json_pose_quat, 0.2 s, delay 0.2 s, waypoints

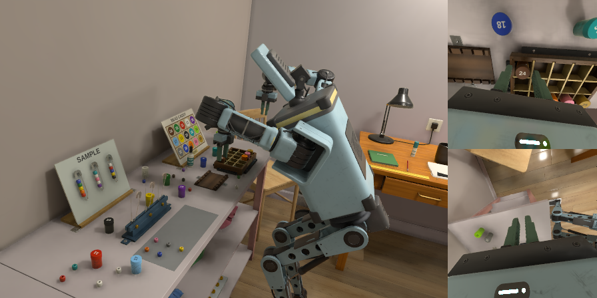R 380 -424 182, 0 -1 -100, -100 2 0, 13. L 447 18 58, 0 1 -100, -17 -99 -1, 42. Base. Camera -43 1348 677, 32 -87 -38, -92 -37 8
{"right": {"position": [0.380, -0.424, 0.182], "rotation": [0.000, 0.701, -0.713, 0.004], "gripper": 0.013}, "left": {"position": [0.447, 0.018, 0.058], "rotation": [0.004, -0.996, 0.086, 0.000], "gripper": 0.042}, "base": [0.000, 0.000, 0.000]}

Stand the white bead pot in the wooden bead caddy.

{"right": {"position": [0.379, -0.423, 0.183]}, "left": {"position": [0.478, 0.074, 0.096], "rotation": [0.005, -1.000, -0.019, 0.000]}}
